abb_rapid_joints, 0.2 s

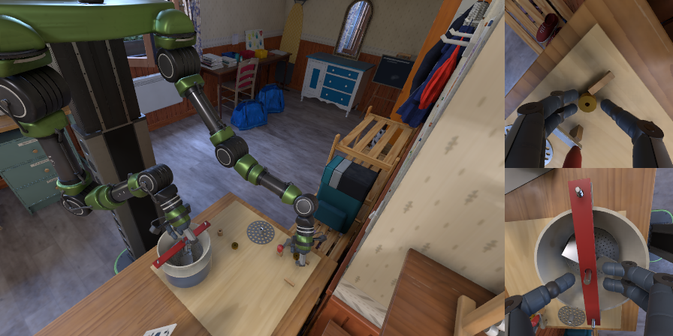R joints -28 -7 132 -19 -84 -159, 431 -85 963, 8 -1 -100, -100 -2 -8, 34, tips 0 -26 130, 12 25 130, -12 25 130. L joints 3 38 47 30 -64 122, 718 209 829, -5 5 -100, 68 -73 -7, 32, tips 0 26 145, 12 -24 146, -12 -24 146. Torso joints 651. Base. Camera 868 -329 1654, -47 63 -62, 77 64 7
T_ROB_R: MoveAbsJ [-27.6,-7.3,132.2,-18.8,-83.7,-158.6], vmax, fine, tool0;
T_ROB_R: g_MoveTo 34.0;
T_ROB_R: Set_thumb [0.0,-26.1,129.5];
T_ROB_R: Set_index [11.5,24.9,130.2];
T_ROB_R: Set_middle [-11.5,24.9,130.1];
T_ROB_L: MoveAbsJ [2.9,38.2,47.4,30.5,-64.2,121.6], vmax, fine, tool0;
T_ROB_L: g_MoveTo 32.1;
T_ROB_L: Set_thumb [0.0,25.6,145.3];
T_ROB_L: Set_index [11.5,-23.6,146.4];
T_ROB_L: Set_middle [-11.5,-23.6,146.5];
Set_torso [650.7];
Set_base [0.0,0.0,0.0];

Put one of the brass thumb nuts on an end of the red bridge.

T_ROB_R: MoveAbsJ [-26.3,-3.6,135.0,-18.3,-90.6,-160.9], vmax, fine, tool0;
T_ROB_R: g_MoveTo 34.1;
T_ROB_R: Set_thumb [0.0,-26.2,129.6];
T_ROB_R: Set_index [11.5,25.1,130.1];
T_ROB_R: Set_middle [-11.5,25.1,130.0];
T_ROB_L: g_MoveTo 32.3;
T_ROB_L: Set_thumb [0.0,25.2,145.3];
T_ROB_L: Set_index [11.5,-23.8,145.8];
T_ROB_L: Set_middle [-11.5,-23.9,146.5];
Set_base [0.1,-0.1,0.0];
